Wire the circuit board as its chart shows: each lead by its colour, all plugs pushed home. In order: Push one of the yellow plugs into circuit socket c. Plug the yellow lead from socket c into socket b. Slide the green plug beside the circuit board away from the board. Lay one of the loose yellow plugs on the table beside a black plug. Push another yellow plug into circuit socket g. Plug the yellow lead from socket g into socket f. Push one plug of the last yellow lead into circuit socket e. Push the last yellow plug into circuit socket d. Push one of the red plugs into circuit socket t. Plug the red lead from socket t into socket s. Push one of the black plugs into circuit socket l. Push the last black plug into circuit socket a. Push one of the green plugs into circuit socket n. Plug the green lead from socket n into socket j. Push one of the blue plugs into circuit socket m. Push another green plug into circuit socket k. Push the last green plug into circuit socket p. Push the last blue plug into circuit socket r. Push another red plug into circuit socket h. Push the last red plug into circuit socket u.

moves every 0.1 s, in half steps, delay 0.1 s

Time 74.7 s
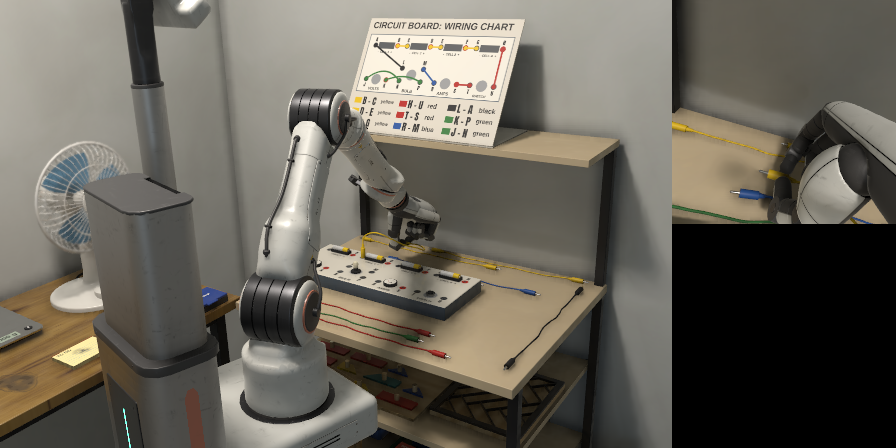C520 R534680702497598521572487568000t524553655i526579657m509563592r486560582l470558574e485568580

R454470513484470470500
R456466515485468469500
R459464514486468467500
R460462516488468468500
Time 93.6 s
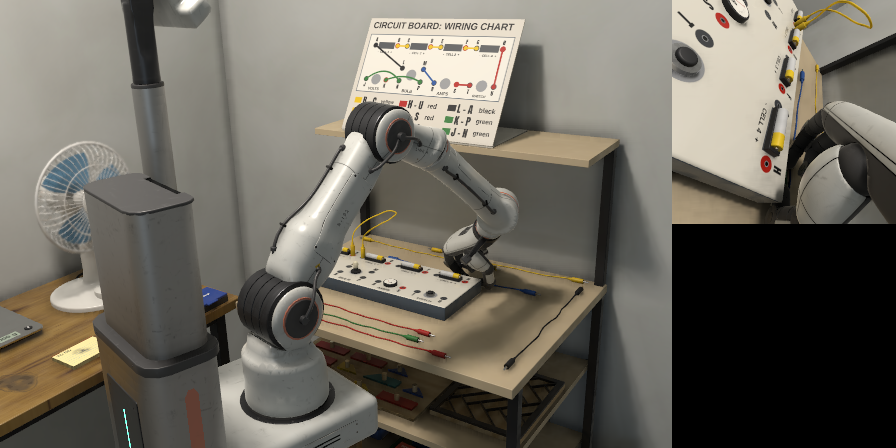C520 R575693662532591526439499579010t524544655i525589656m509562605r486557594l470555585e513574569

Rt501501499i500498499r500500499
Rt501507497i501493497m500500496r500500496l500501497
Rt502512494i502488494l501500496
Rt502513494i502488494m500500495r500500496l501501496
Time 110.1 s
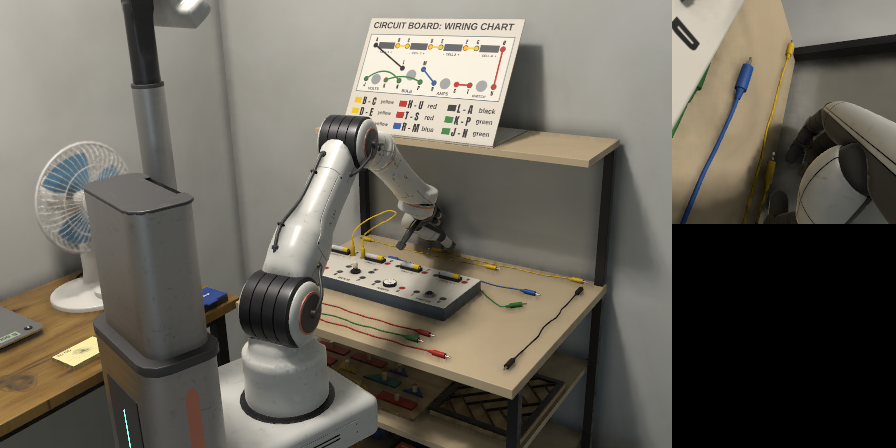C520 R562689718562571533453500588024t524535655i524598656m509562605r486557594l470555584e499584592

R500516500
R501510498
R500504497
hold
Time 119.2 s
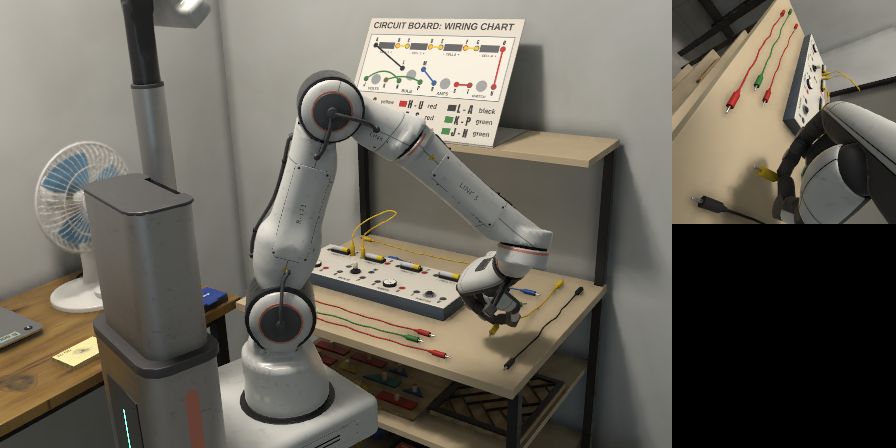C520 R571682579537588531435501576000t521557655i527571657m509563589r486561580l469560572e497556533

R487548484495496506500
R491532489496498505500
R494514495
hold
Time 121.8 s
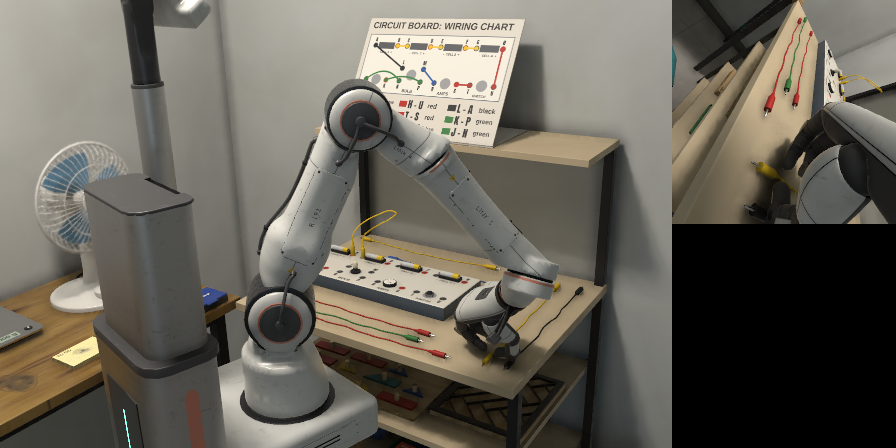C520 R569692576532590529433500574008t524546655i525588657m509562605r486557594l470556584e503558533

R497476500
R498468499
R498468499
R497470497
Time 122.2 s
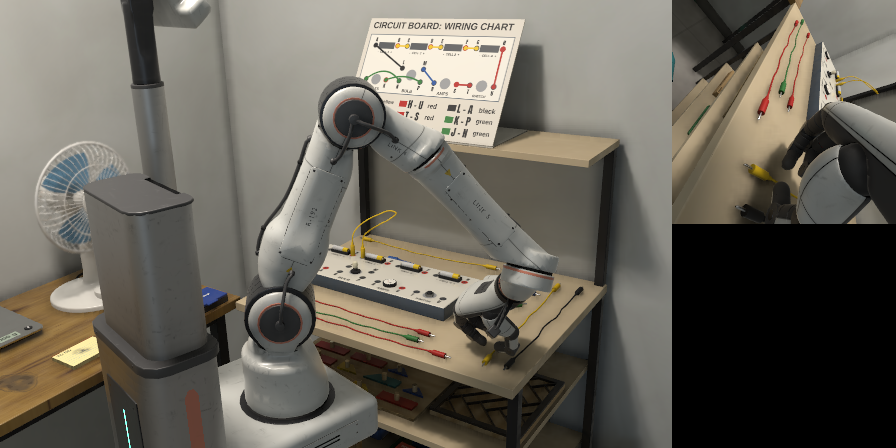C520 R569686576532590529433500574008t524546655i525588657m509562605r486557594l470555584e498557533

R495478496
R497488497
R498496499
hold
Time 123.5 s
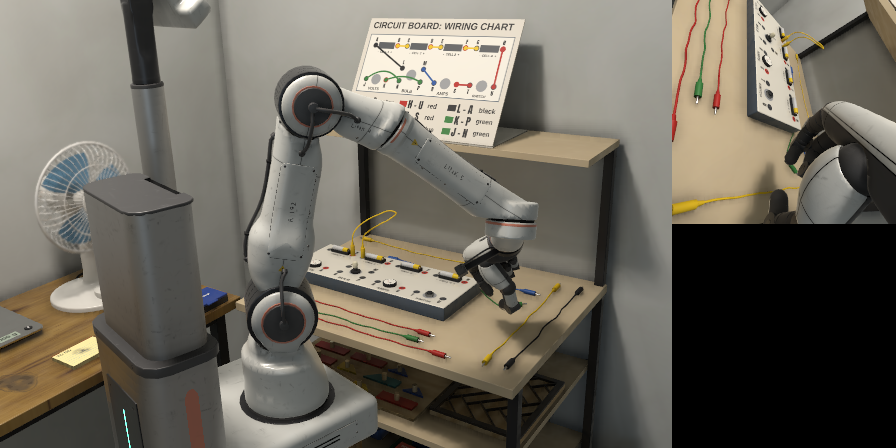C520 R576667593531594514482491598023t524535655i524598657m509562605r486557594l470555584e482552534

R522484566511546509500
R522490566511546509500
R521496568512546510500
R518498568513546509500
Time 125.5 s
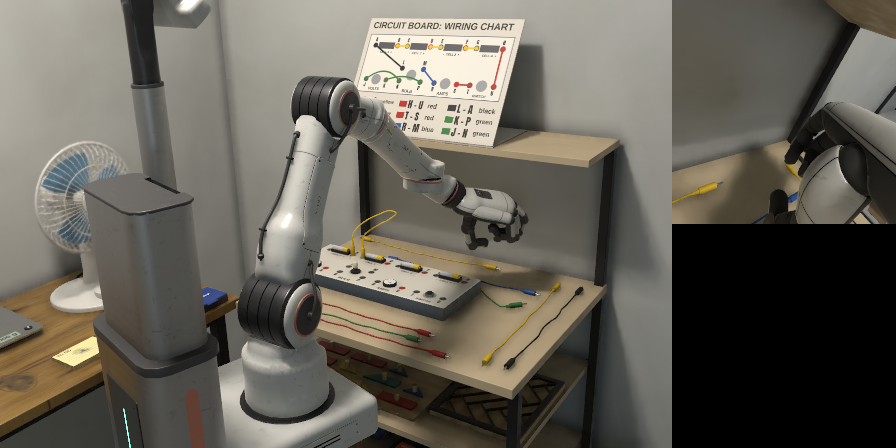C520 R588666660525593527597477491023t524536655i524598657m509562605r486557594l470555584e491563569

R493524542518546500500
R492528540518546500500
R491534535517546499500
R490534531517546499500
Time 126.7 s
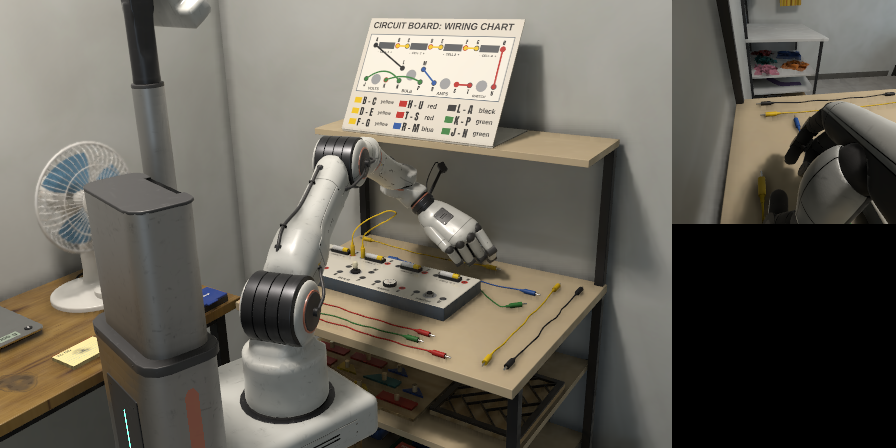C520 R582684680552583522540499408023t524536655i524598657m509562605r486557594l470555584e495599605

hold
hold
hold
hold
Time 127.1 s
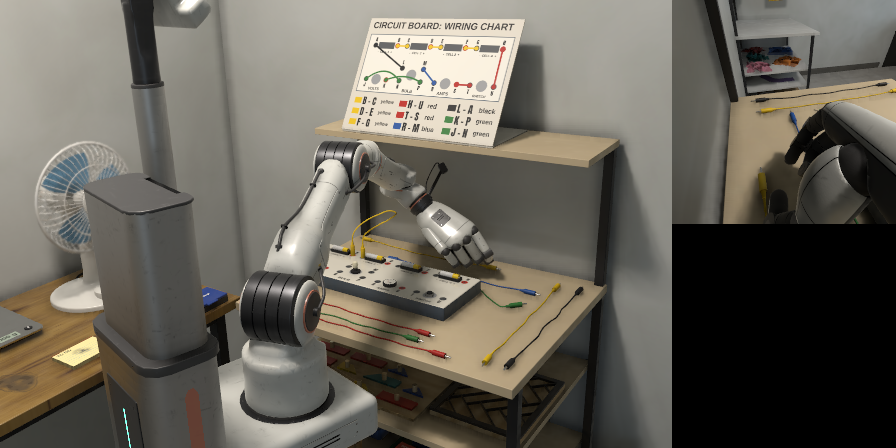C520 R582684680552582523540500408023t524536655i524598657m509562605r486557594l470555584e495599604

R501496496
hold
hold
hold
R520506504
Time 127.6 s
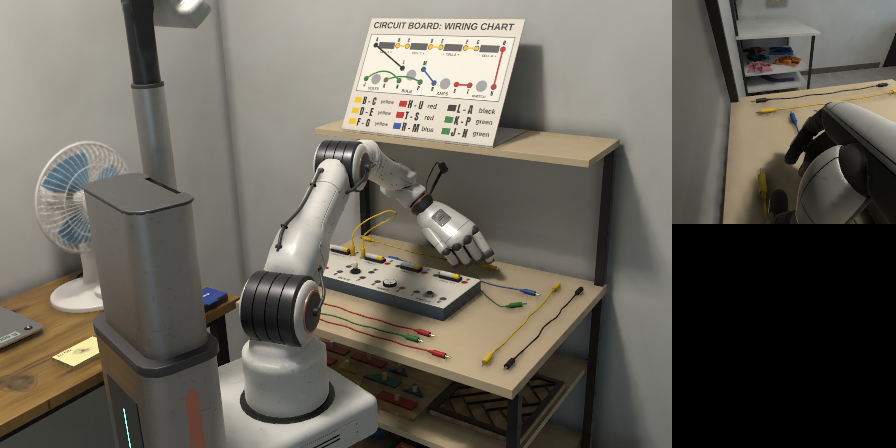C520 R582684680552583523540500408023t524536655i524598657m509562605r486557594l470555584e495598604

R539514510
R543526511
R535530509500500500500
R520528504
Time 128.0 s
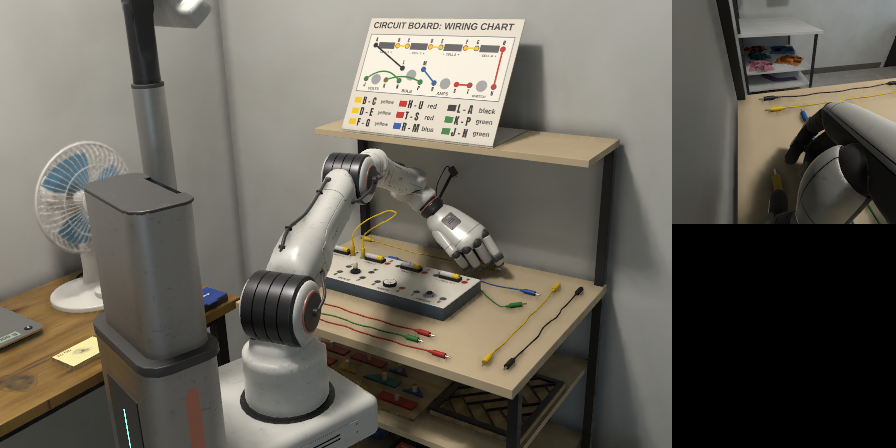C520 R590689683551583522539500408023t524536655i524598657m509562605r486557594l470555584e500608607

R507524501
R500516500
R498512499
hold
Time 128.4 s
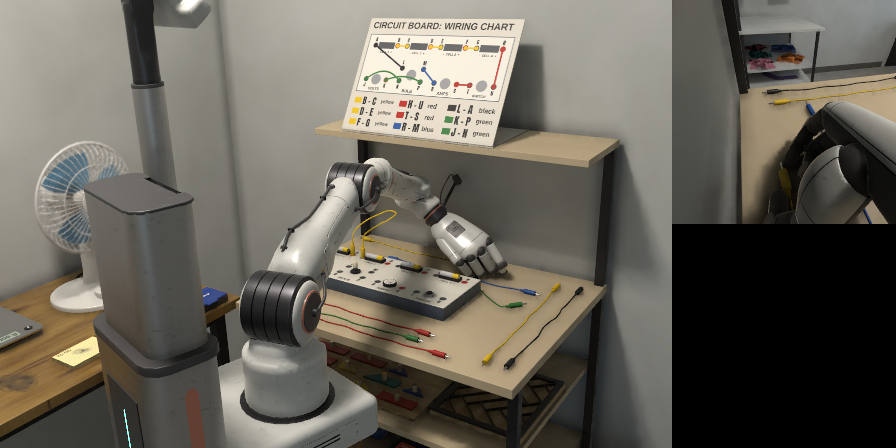C520 R591693683552583522540500408023t524536655i524597656m509562605r486557594l470555584e501611608

R500504497
Rt500504500i500497500
Rt500506500i500495500
hold
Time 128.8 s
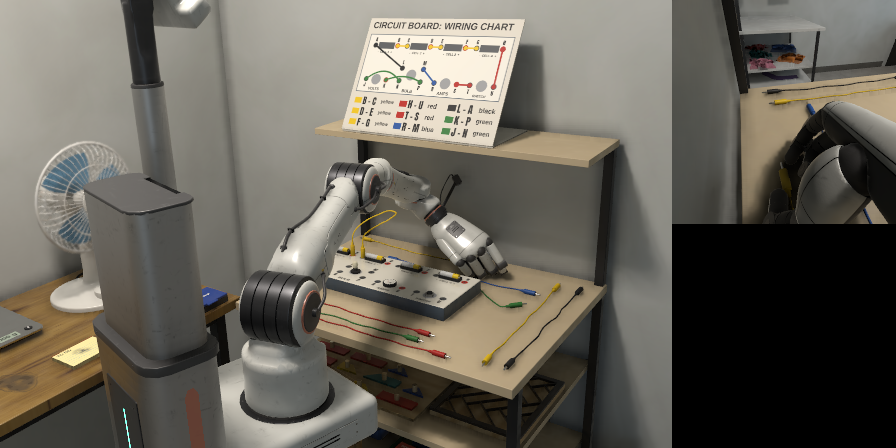C520 R591693683552583522540500408019t525539655i524595656m509562605r486557594l470555584e501611608

Ri501496500
Ri500496500
Ri500496500
Rt499502500i500496500
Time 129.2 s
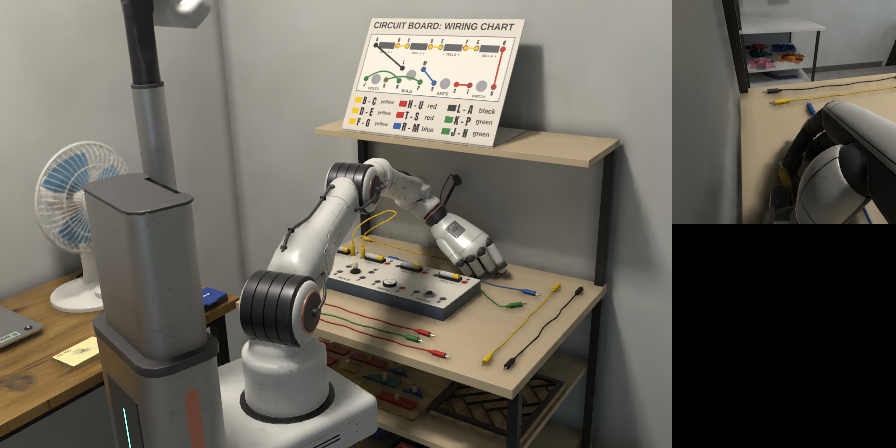C520 R591693683551583522540500408014t525541654i525591656m509562605r486557594l470556584e501611608

Rt499503500i500496500
Rt499504500i500495500
hold
Rt500502499i501497499
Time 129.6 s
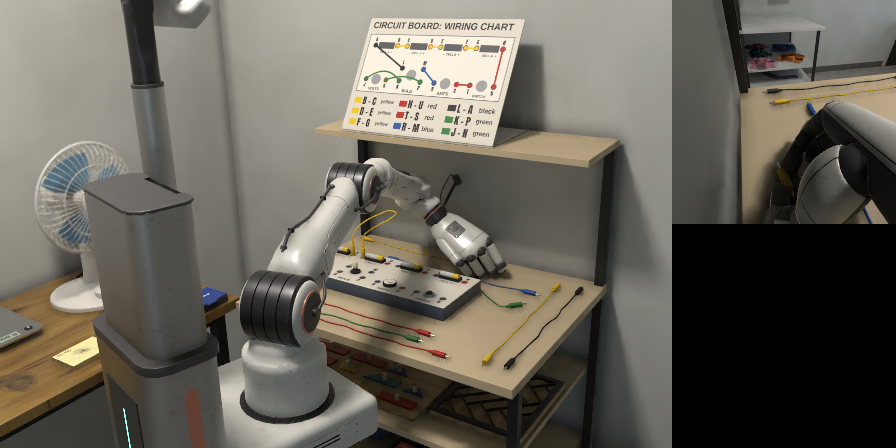C520 R591693683551583522540500408009t525544654i525586657m509562605r486557594l470556584e501611608

Rt500508497i501492496m500500496r500501496l500501497
Rt501513495i502487494r500500496l501501496
Rt501513495i502488494m500500495r500500496
Rt501510497i502491497m500500495r500500496l501501497
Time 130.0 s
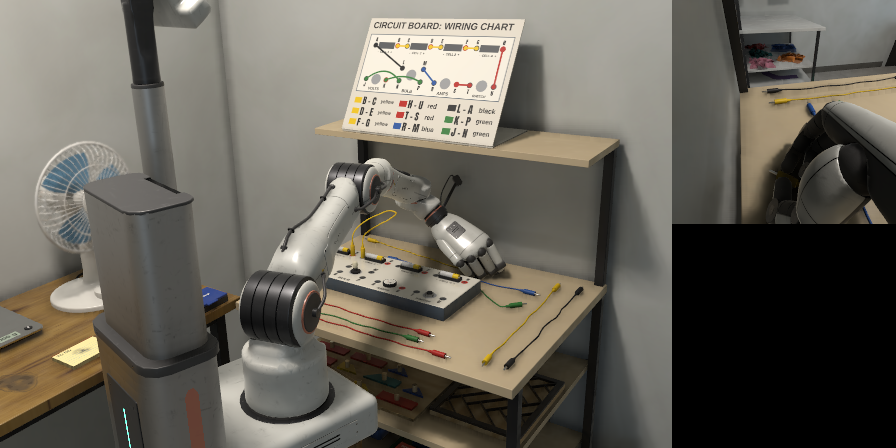C520 R591693683551583522540500408000t525552652i526579653m509562600r486557589l470557581e501611608

Rt501510497i502491497r500500496l501501497
Rt501511496i502490496m500500496r500501496l500501497
R500500497501498498500t501512495i501488495m500500496r500501496l500501497
R505498491500484500500m500500496r500501496l500501497
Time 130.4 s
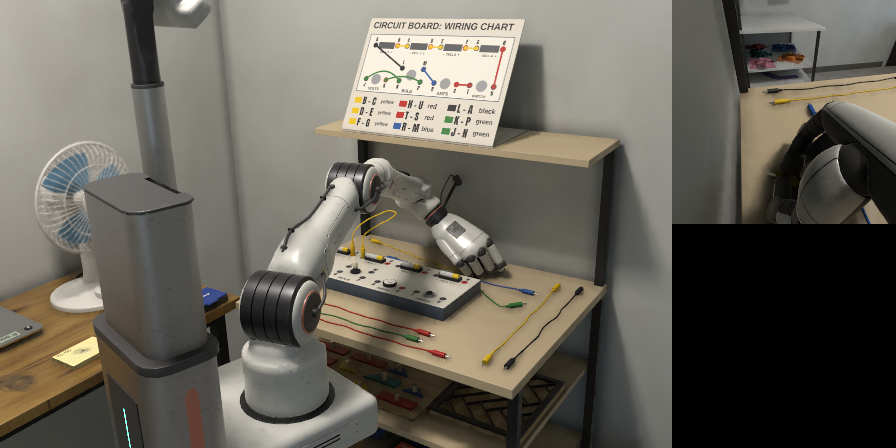C520 R591693683551583522541500409000t525552653i527579655m509562595r486558585l470558577e501611608

R507498485497468503500t501513495i502487494m500500496r499501496l500501497
R508498481497462503500
R508498478497462503500m500501497r499501497l500501497
R508498478496460505500
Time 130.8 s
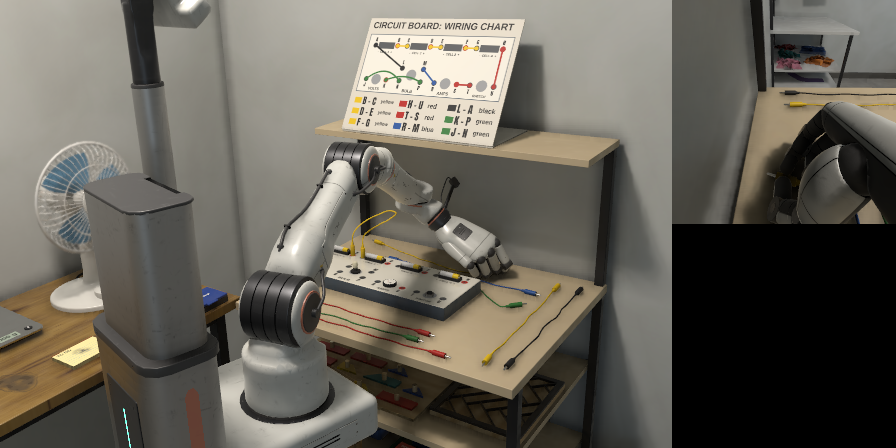C520 R593693681543584533563499422000t524552654i526578656m509562590r486559581l469559574e500595600

R508498481498460506500m500502498r500502498
R510498479499462504500
R508498481497462503500
R508498481496462505500
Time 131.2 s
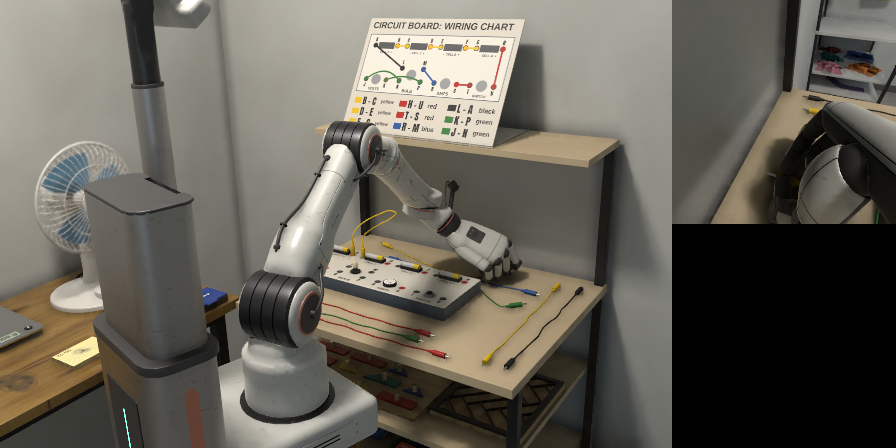C520 R594693678529586541583499444000t524552654i526578656m509564589r486560579l469560572e501585591

R507498482497466503500
R506500487499478502500
hold
hold
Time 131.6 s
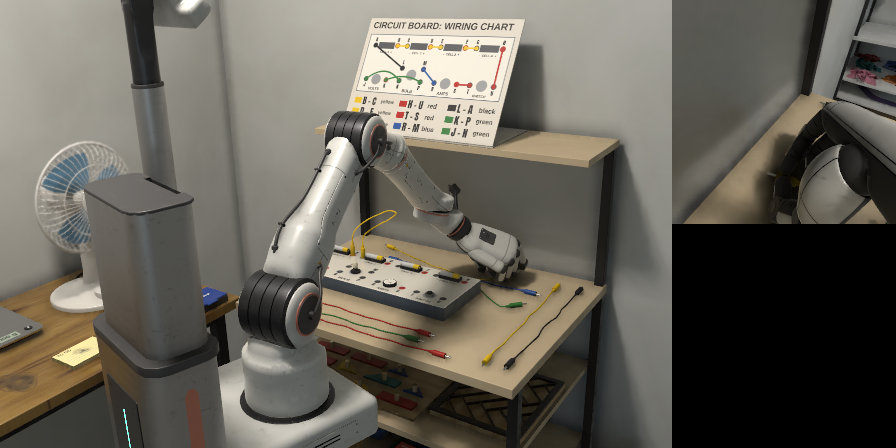C520 R595693676521587544591500458000t524553654i526578656m509564589r486560579l469560572e503581587

hold
Rt502510495i502490495
Rt501503499i501497499
Rt500499500i500501500
Rt500498500
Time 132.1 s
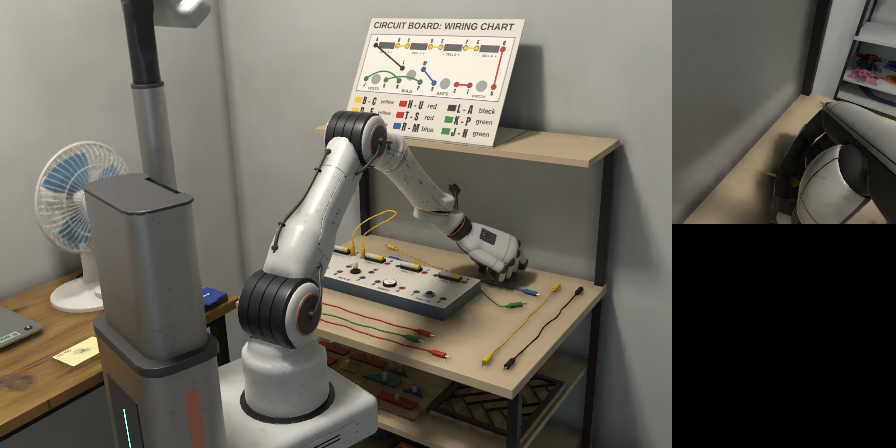C520 R595693676521587544591499458000t525552654i526578656m509564589r486560579l469560572e503581587

Ri499502500
Rt500497500i500503500
R498498499t500494500i499507500m500499503r500499502l500499502
Rt499493501i499507500m500499508r500496504
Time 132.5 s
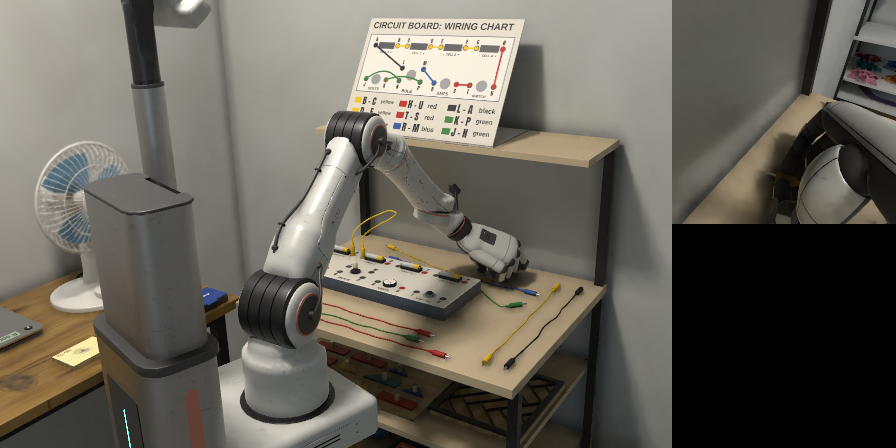C520 R595693676521587544591499458002t525550654i526581656m509564589r486560579l469560572e503581587

Rt499494501m500499508r500498509l501497507
Rt500496501i500502501m500500509r500499506l502496506
Rt500497501m500499508r500500504l501498507
Rm500499507r500500503l500499505
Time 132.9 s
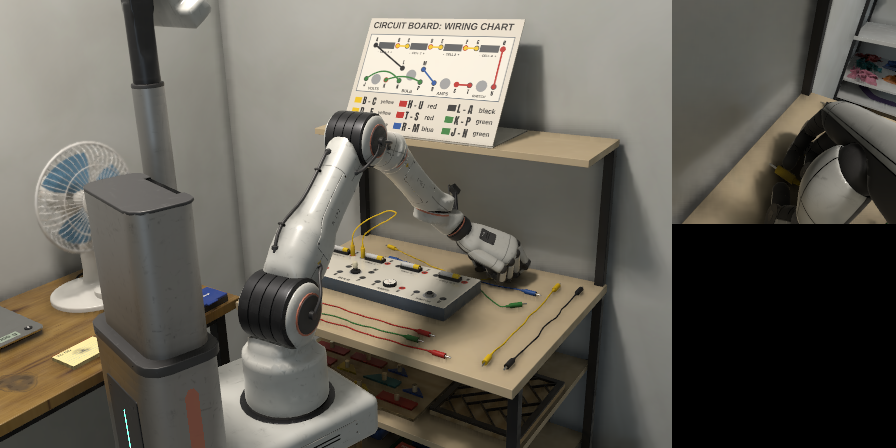C520 R595693676521587544591500458010t524544654i525588656m509563599r486557587l470556579e503581587

R500496497r500500503l500501504
R500488497m500500502r500500503l501500503
R500476497t500501501r500500503
R495466488t500503500r500500503
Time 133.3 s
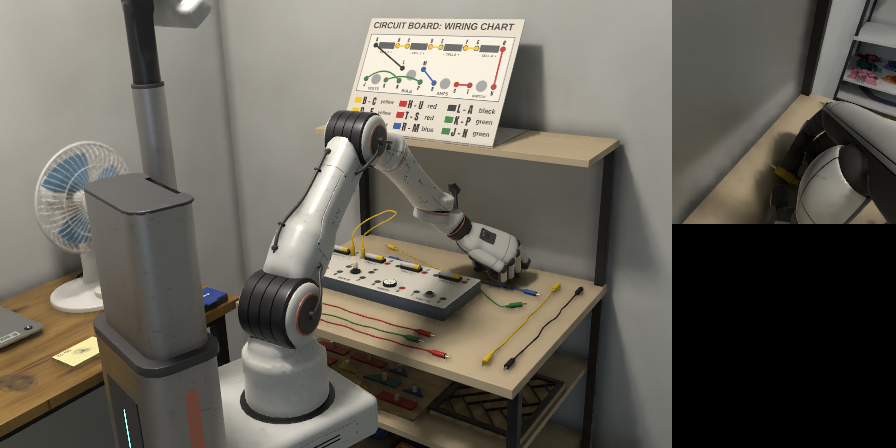C520 R595692676521587544591499458011t524542655i525588657m509561605r486557591l470556584e502580586

R490464475t500504500
R486468464
R484476463
R488486474
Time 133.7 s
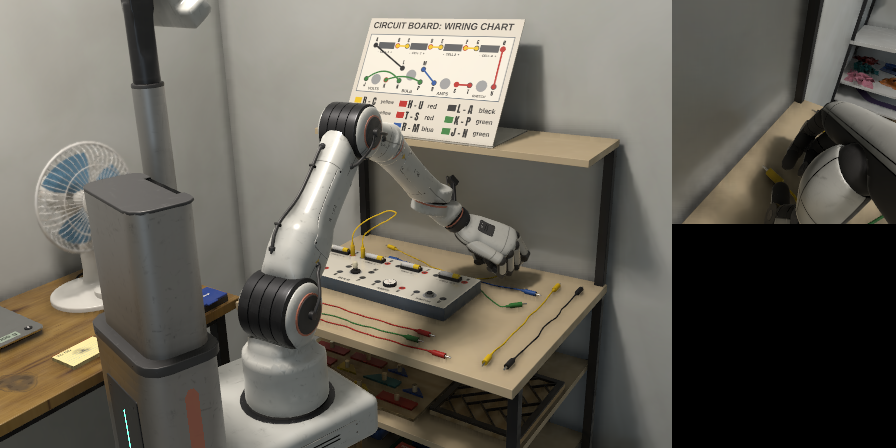C520 R592685671521587544591499458008t524546655i525588657m509562605r486557594l470555585e499573580

hold
hold
hold
R505500504499512502500
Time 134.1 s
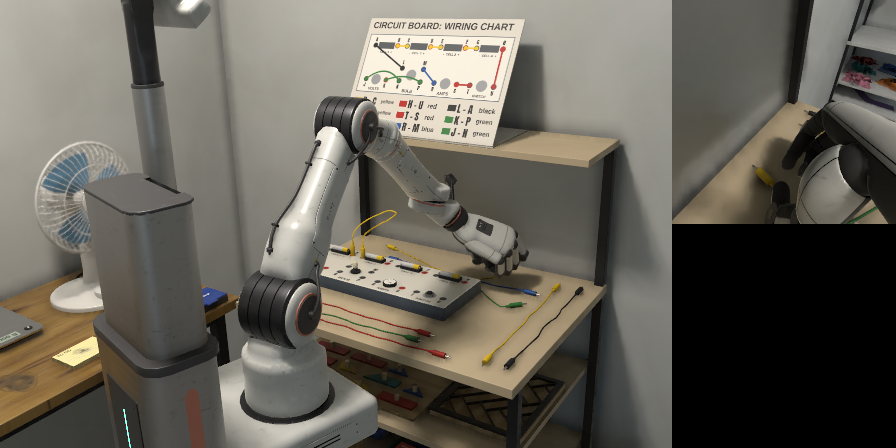C520 R591684669521587544591499458007t524546655i525588657m509562605r486557594l470555585e498572579

R509502511499524502500
R508508515497530503500
R510510513497530503500
R508512512496530502500
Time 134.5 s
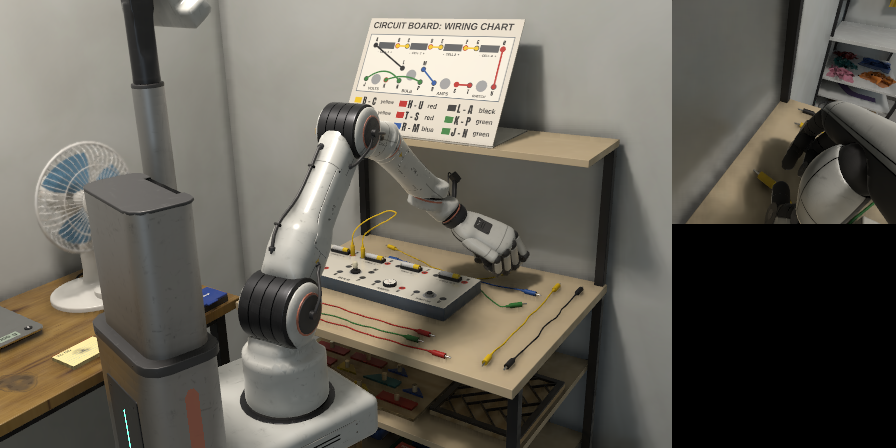C520 R593686671526588539582500443007t524546655i525588657m509562605r486557594l470555585e500579587

R508514512497530500500
R505514510497528500500
R505516507499526502500
R503518505499516502500
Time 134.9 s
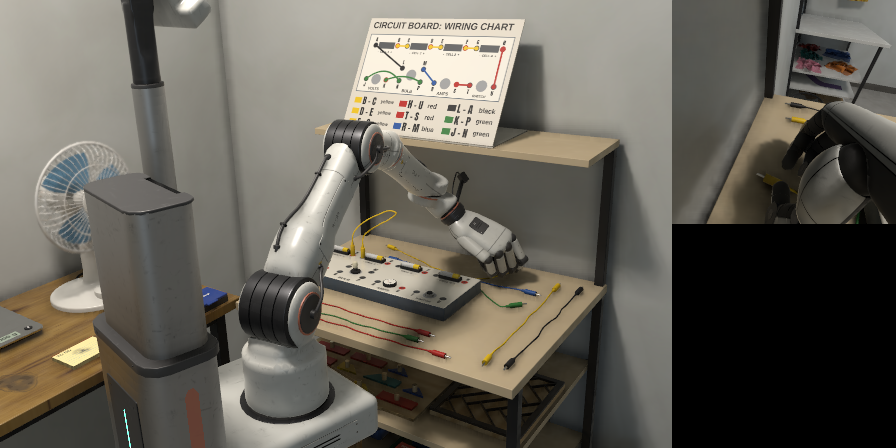C520 R595690673534590529566500425007t524546655i525588657m509562605r486557594l470555585e502590595

R502522501
R501516498
R500510497
R500504497
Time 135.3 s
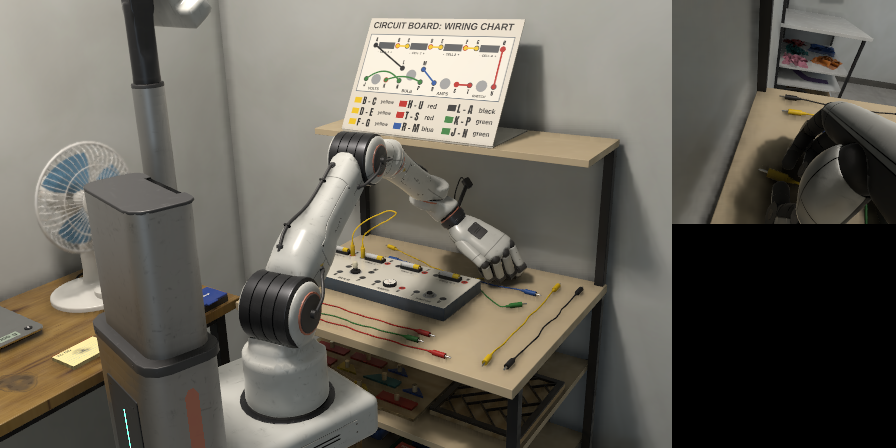C520 R596693674534590528564500423007t525546655i525588657m509562605r486557594l470555585e503593597

Rt500499500
Rt500501500i500497500
Rt499503500i500495500
Rt499504500i500495500
Ri500495500
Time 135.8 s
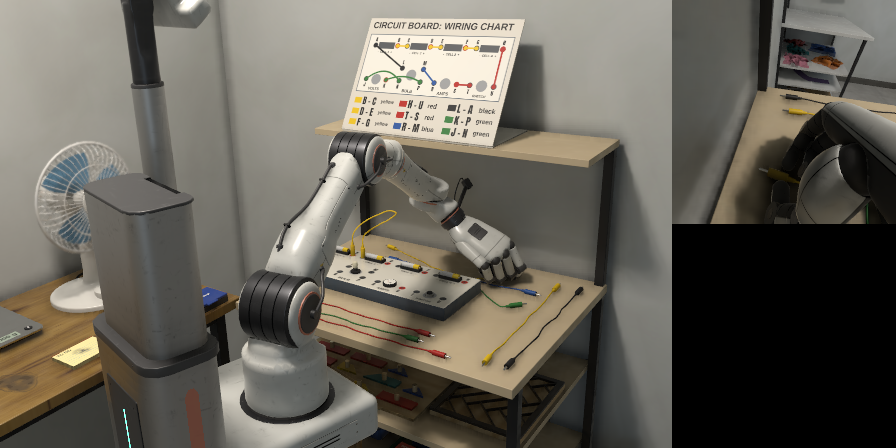C520 R596693674534590528564500423004t525548654i525584657m509562605r486557594l470555585e503593597

Rt499503500i500495500
Ri501495500
Rt500503500i501495500
R500496497t500499500i500499500
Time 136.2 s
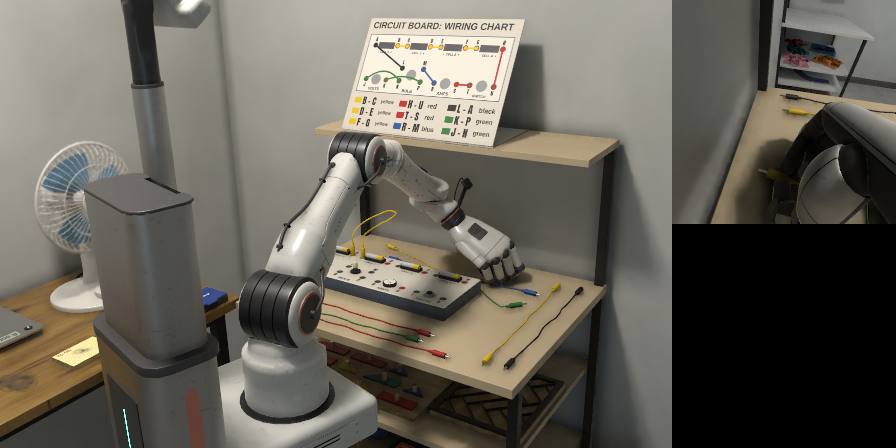C520 R596693674534590528564500423000t525550654i526579657m509562605r486557594l470555585e503593597

R500490497t500502499i500498498m500500499r500500499l500500499
R500484497t500505498i500496497m500500496r500500496l500500496
R500478497t500505498m500500495l501500496
R500476497t500503499i500497499m500500495r500500496l501501496
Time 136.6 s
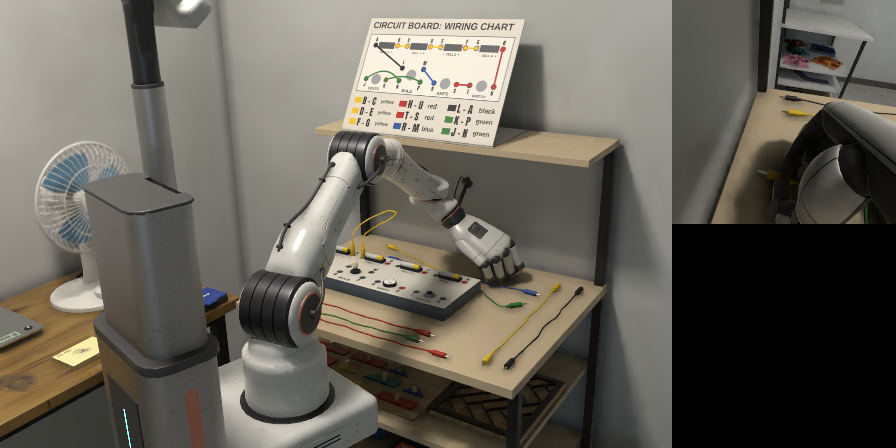C520 R596691674534590528564500423000t525551654i526578656m509562602r486557591l470556582e503592596

R500476497m500500495r500500496l501501496
R500474500m500500496r500500496
R500474500m500500496r500501496l500501497
R500482497t501503499m500501496l500501497
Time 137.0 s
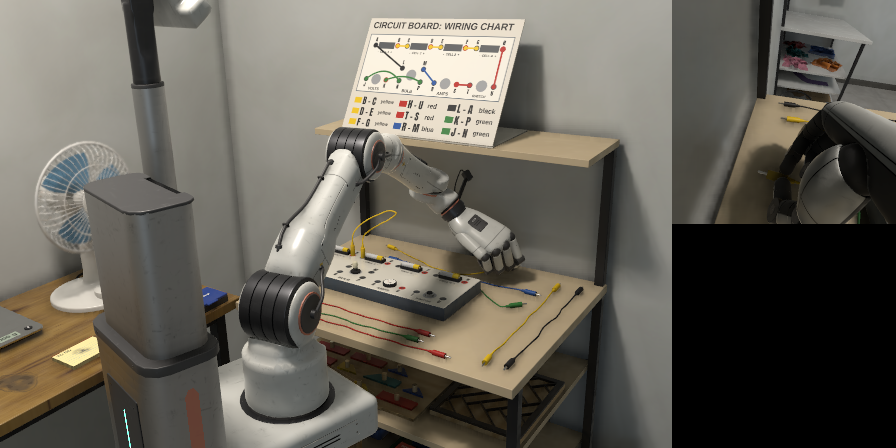C520 R596686674534590528564500423000t524551654i526578656m510562596r486557586l470557578e502590595

hold
Rr499502498l500501499
hold
R503498497t500504499
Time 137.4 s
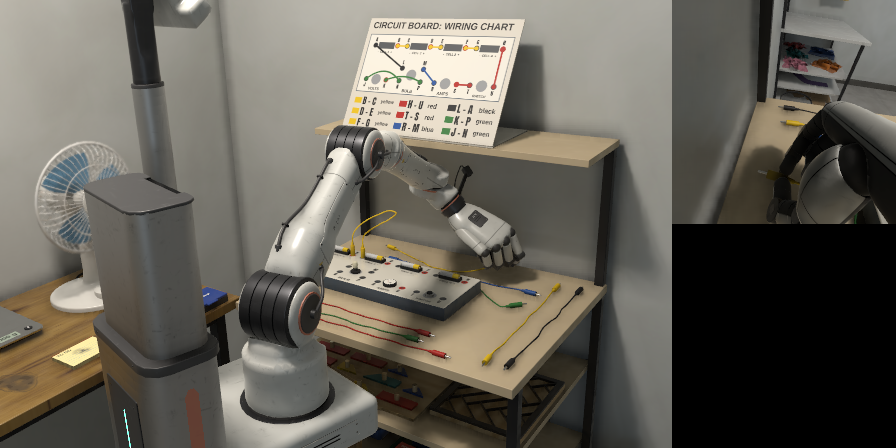C520 R596685673534590528564500423000t525551654i526578656m510563593r486559583l470558575e502590595

R519492484494492498500m500500499r500501499l500500499
R540486471488482495500i501496499r500501498
R559480456485472493500t501505498m500501498l500501498
R570478447481466492500i501495498m500501498r500501498
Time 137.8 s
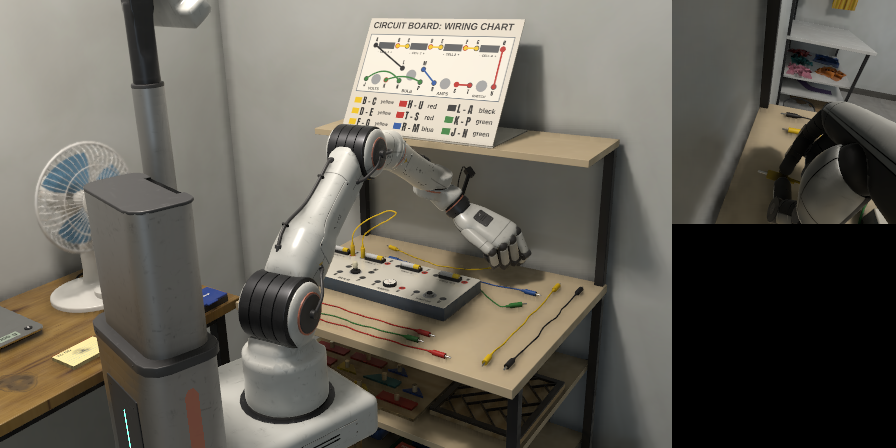C520 R602684669534591526571494429000t524551655i526578657m510563592r486560582l469558574e504587591

R579476439475462489500t501507497i501494497
R580474437475460489500i501493496m500500498
R582476436475460489500t501508496r499501499
R577480435475460489500t501509496i501492496l500500499
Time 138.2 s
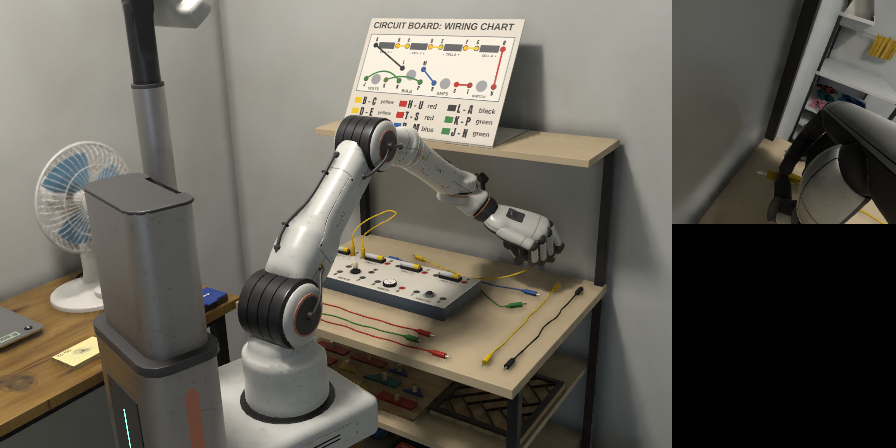C520 R619679656533592518587478456000t525552655i526577657m510564590r486561580l469559573e509581582

R570480437474460491500
R559476437474460491500r500500499
R540470447474460491500
R517466459474462491500
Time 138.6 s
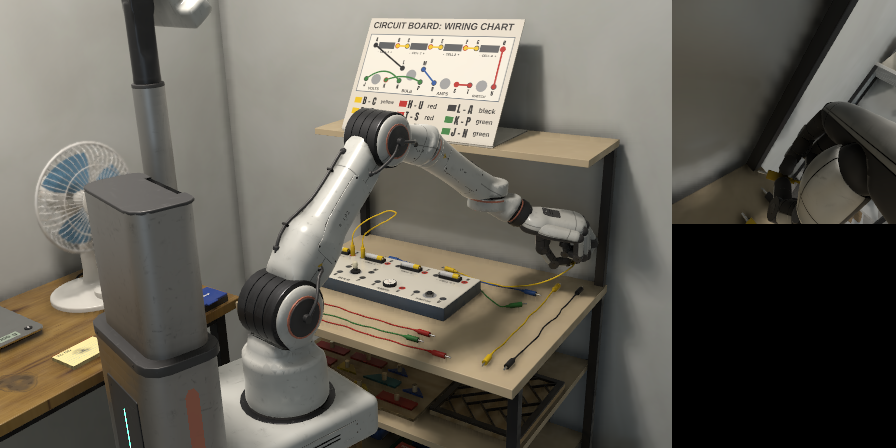C520 R633675643535593509594466490000t524552655i526577657m510564589r485561579l468559572e513576573

R487458478474462491500
R460456495472460492500
R436464511471462494500
R421474519471462494500
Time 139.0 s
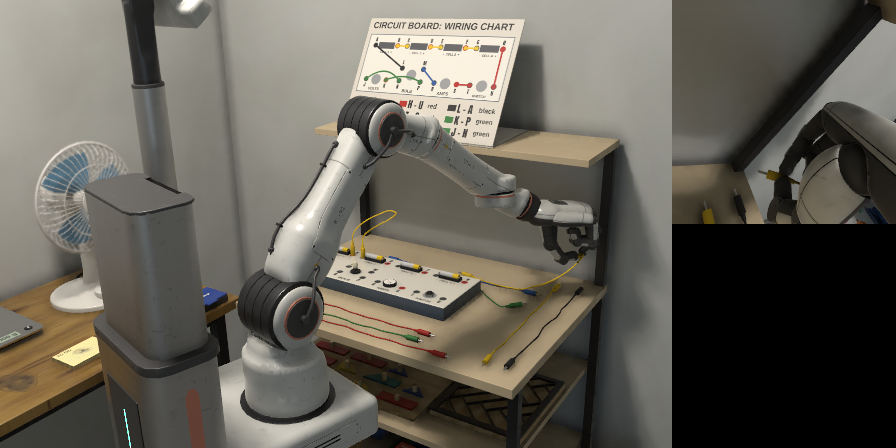C520 R627666639540592499588462530000t524552655i526577657m510564589r486561579l468559572e506568566

R410484525471462494500
R406490527470464495500
R400496530470462495500
R397496530471462494500
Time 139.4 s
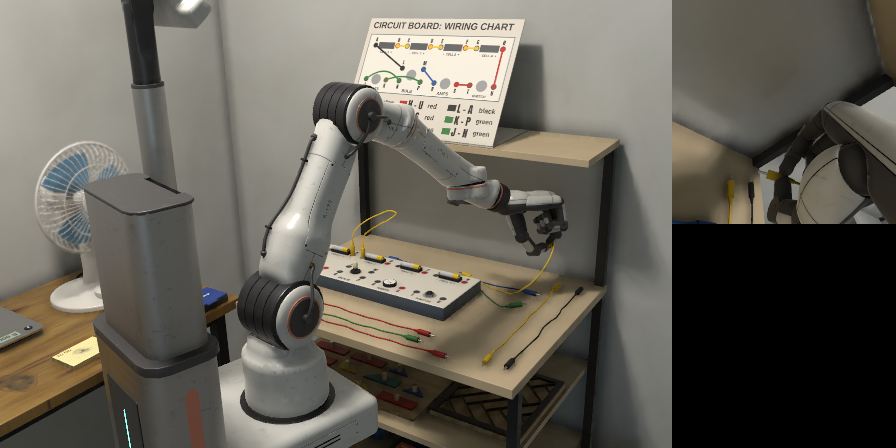C520 R607663645547588491573468561000t524552655i526577657m510564589r486561579l468559572e495562562

R395498531472462492500
R395500531474460491500
R393504529475460489500
R393506529475460489500
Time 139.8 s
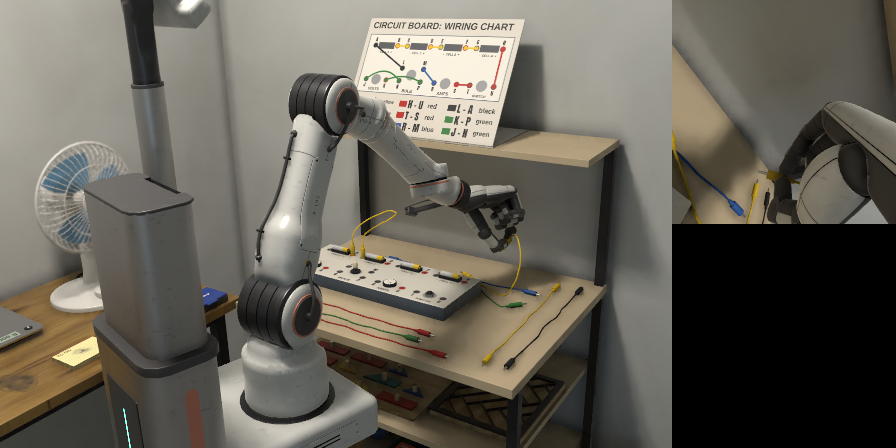C520 R587662651556582489551476582000t524552655i526577657m510564589r486561579l468559572e486557558

R393514529475460489500t502510495
R398524523478462489500
R408534518478464492500
R426538513481470494500
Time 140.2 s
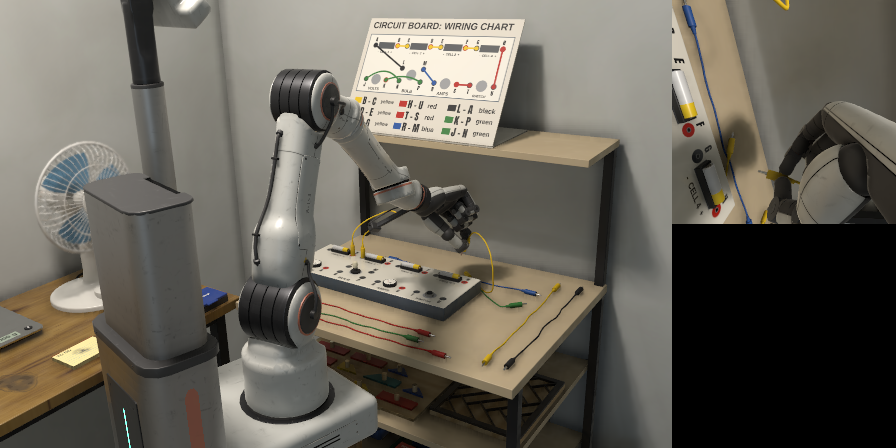C520 R565666658567573492523489597000t525552654i526577657m510564589r486561579l468559572e480556557

R444538507484476497500
R462532501489484498500
R480518499494492500500
Rt501508496i501493497
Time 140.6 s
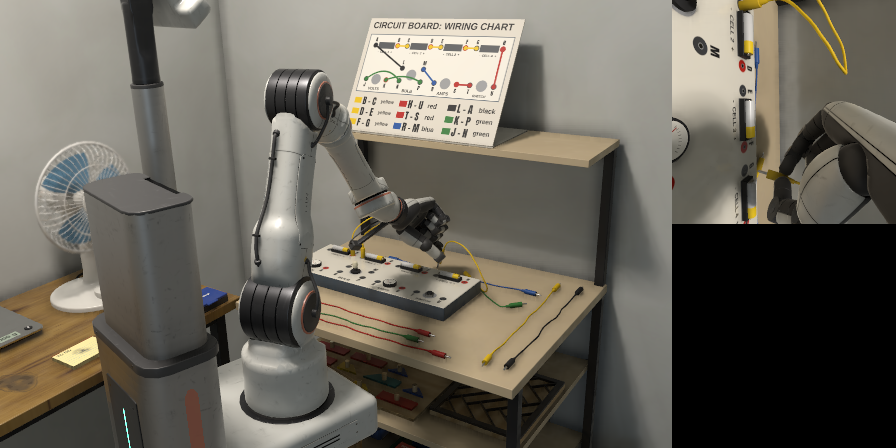C520 R555673659571570495507500600000t525552654i526577657m510564589r486561579l468559572e479556559

Rt502509496i502492497
Rt502506497i501495498
Rt501505498i500496498
Rm500500501l501500501
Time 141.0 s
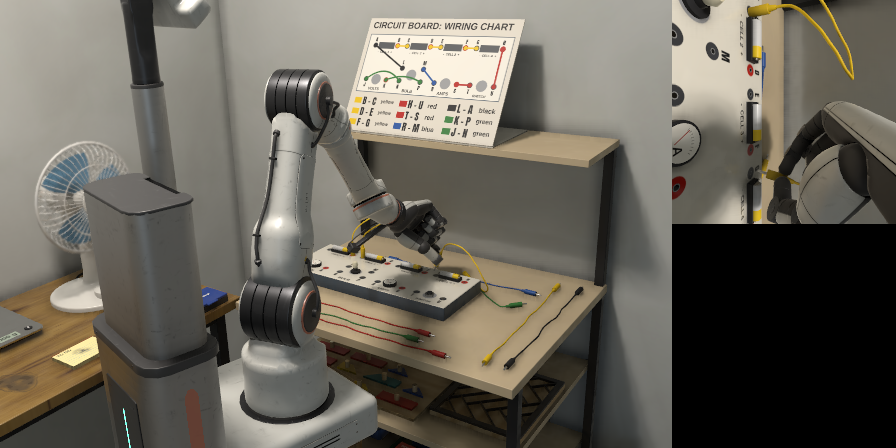C520 R554674660571570496507500600000t525552655i526577657m510564589r486561579l468559572e479556558

R501500496r500500501
R498508490i501496498
R498514487
R502512494
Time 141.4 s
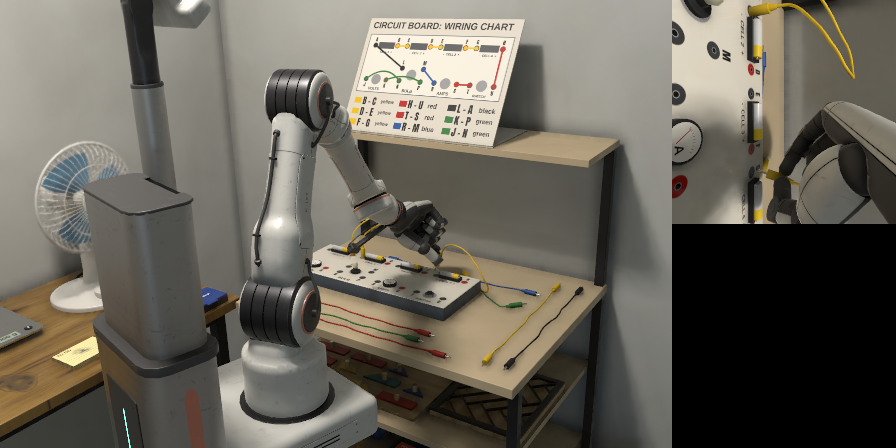C520 R554675659571571496507500600000t525552655i526578657m510564590r486561580l469559573e479556559

R510508501
R513506503
R509504502
R498498499
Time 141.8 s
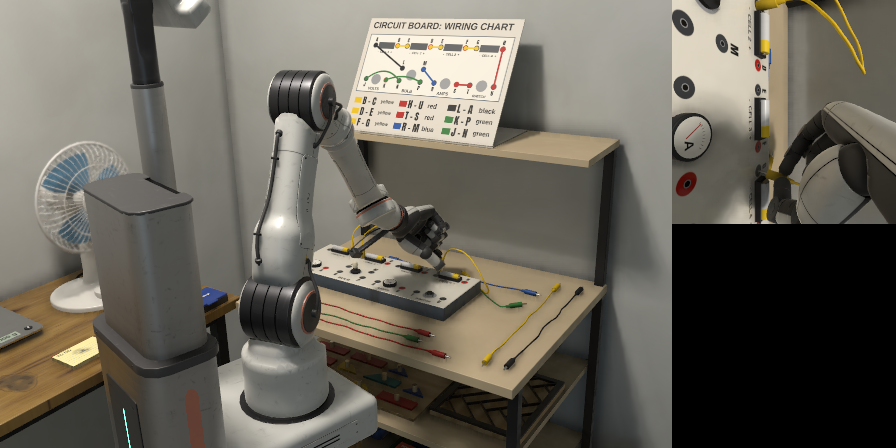C520 R556677659571571495507500600000t525552655i526578657m510564590r486561580l469559573e480557561

R488496495
R484496494
R485498495
R487502497
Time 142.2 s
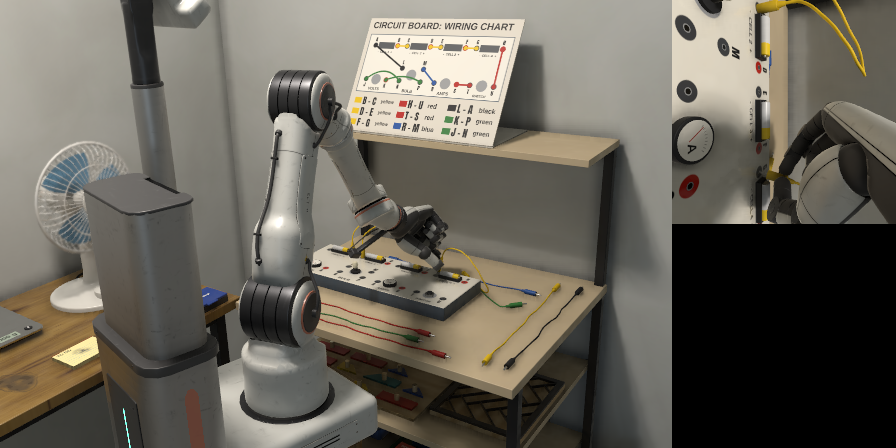C520 R554677659571571496507500600000t525552655i526578657m510564590r486561580l469559573e479557560

R489502498
R493504499
Ri501495497r500500499
hold
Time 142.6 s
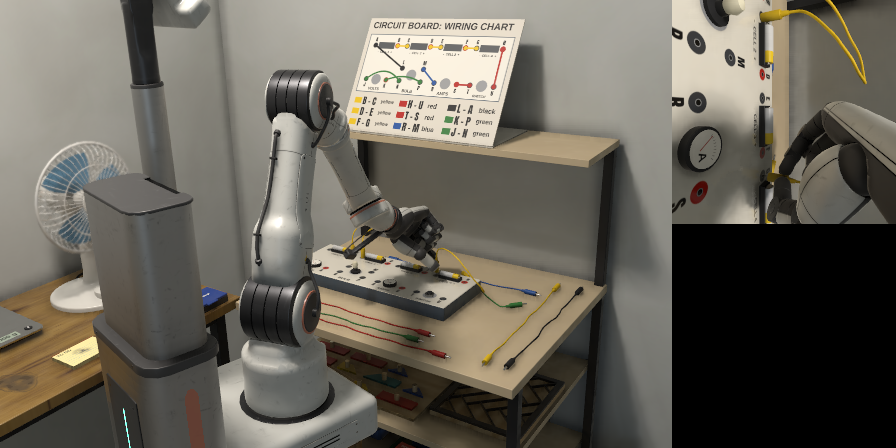C520 R552677659571571496507500600000t525552655i526578657m510564590r486561580l469559573e479557560

Rt502506497i501494497m500500499
Rl501500499
Rt501505498i500496498
Rm500500501l501500500
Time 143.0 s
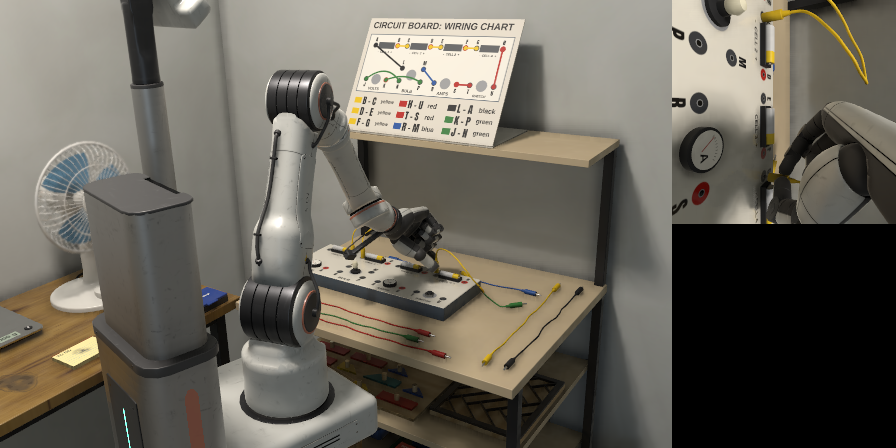C520 R552678659571571496507500600000t525552654i526578657m510564589r486561580l469559572e479557560

hold
R500502497t501507497i501493497r500500501l500500501
R500504497t502510496i502491495
R500506497t502511495i502489494
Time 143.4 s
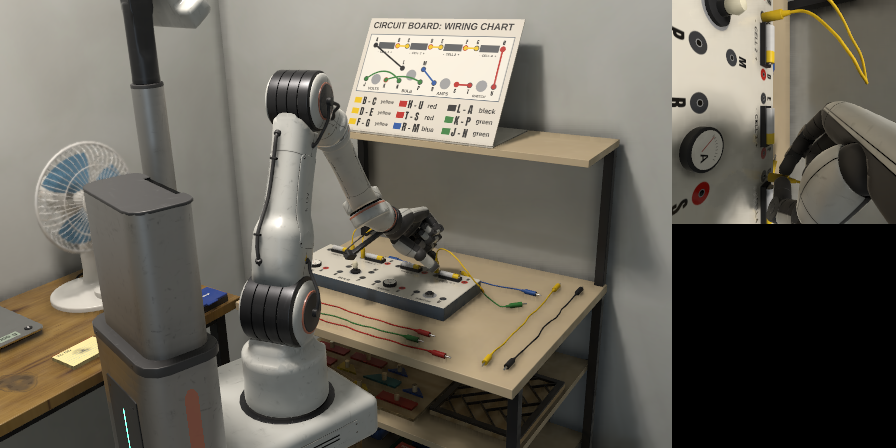C520 R552678659571571496507500600000t525552655i526578657m510564590r486561580l469559573e479557560

Rt502513494i502487493r499500499
Rt501507497i501493497r500500499
R500498497t501500500i500499500r501500500
R504496495506500500500t500499500i500501500r501500500
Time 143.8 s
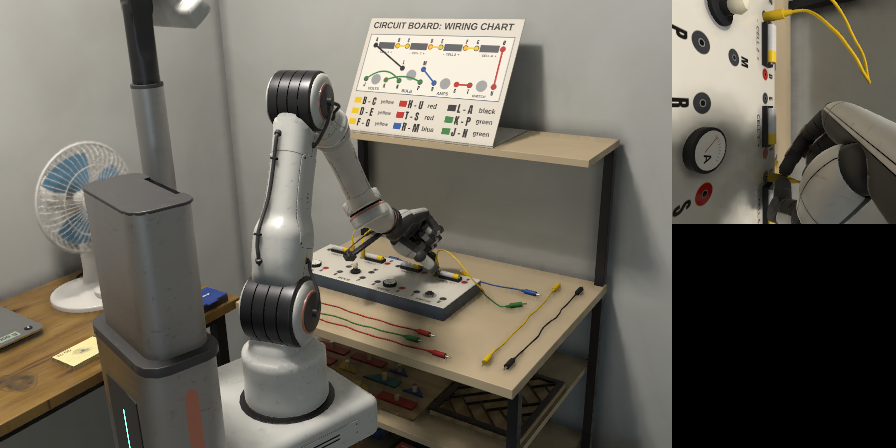C520 R552678659571571496507499600000t525552655i526578658m510564590r486561580l469559573e479557560

R509490492515500497500t500498500i500502500
R509490492520500499500t500497500i500503500r499500500
R505492494520500499500t500497500i500503500
R503496497514500499500t500497500i499503500
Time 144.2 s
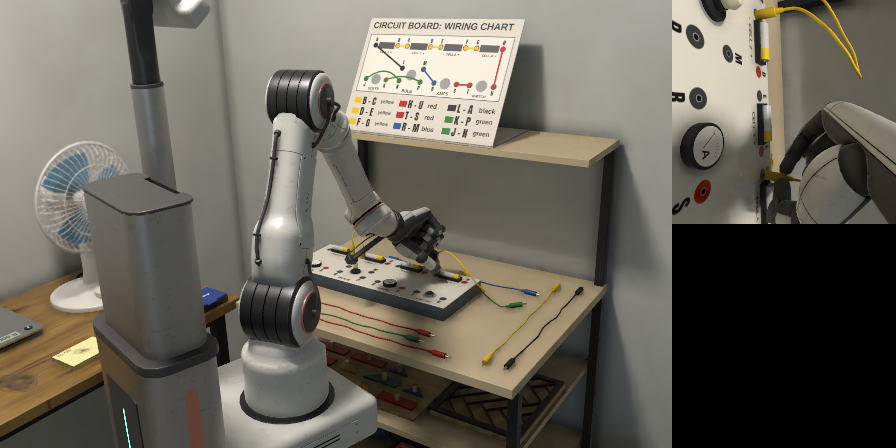C520 R553677658571570504507487599002t525549655i526581658m510564590r486561581l469559573e480556559

Rt500499500
R500500497503500500500t500501500i500502499m500499504r500499502l500499502
Ri500501499m499499508r500497505
Rt500506500i501494499m499499515r500496513l502497511
